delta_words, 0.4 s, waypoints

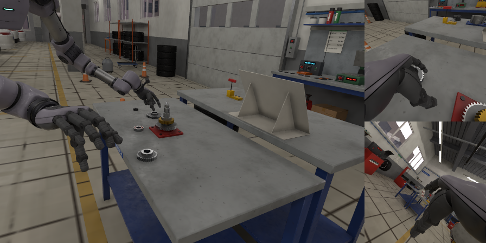R -151 225 406, 59 70 -40, 63 -71 -33, 96, tips 15 -12 123, 26 105 124, 5 106 125, -16 106 122, -40 102 103. L -128 397 1304, 50 85 -19, -22 -9 -97, 48, tips 15 -3 124, 24 -89 126, 5 -44 74, -11 -40 66, -27 -37 60. Base. Camera 484, 2 34 94, 100 -7 0

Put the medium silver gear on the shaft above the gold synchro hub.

R right 0 tipaway 0 L left 51 down 22 away 104 tipaway 1 ccw 13 tipright 3 open 1t500501500i500499500m500500500r500500500l500500500 B500500500
